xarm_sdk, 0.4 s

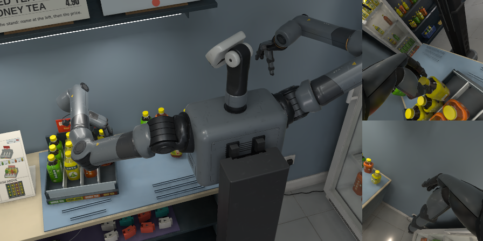R 441 -299 497, 0 0 -100, 100 -1 0, 96, tips 17 -13 122, 29 106 123, 6 107 125, -18 107 121. L 496 406 239, 0 0 -100, 33 94 0, 19, tips 17 -28 123, 25 -63 125, 6 -64 125, -14 -43 56. Camera -858 415 1476, 73 -19 -66, -28 -96 -3
right.set_servo_cartesian([440.9, -298.8, 496.8, 179.8, 0.1, 89.6])
right.set_gripper_position(850)
right.move_thumb(16.9, -12.7, 121.9)
right.move_index(29.1, 106.0, 123.5)
right.move_middle(5.6, 107.0, 124.6)
right.move_ring(-18.0, 106.8, 121.1)
left.set_servo_cartesian([495.8, 406.2, 239.0, -180.0, 0.2, 160.9])
left.set_gripper_position(170)
left.move_thumb(16.6, -28.0, 123.3)
left.move_index(25.0, -63.2, 124.7)
left.move_middle(5.6, -64.0, 124.7)
left.move_ring(-13.6, -42.9, 56.1)

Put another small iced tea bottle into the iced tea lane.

right.set_servo_cartesian([440.5, -299.1, 496.8, 179.8, 0.1, 89.7])
right.move_thumb(16.8, -12.7, 121.9)
left.set_servo_cartesian([495.3, 407.8, 205.9, -179.3, 0.3, 160.4])
left.set_gripper_position(34)
left.move_thumb(18.5, -45.6, 118.2)
left.move_index(24.0, -53.4, 121.7)
left.move_middle(5.6, -55.8, 121.5)
left.move_ring(-13.4, -42.6, 56.5)
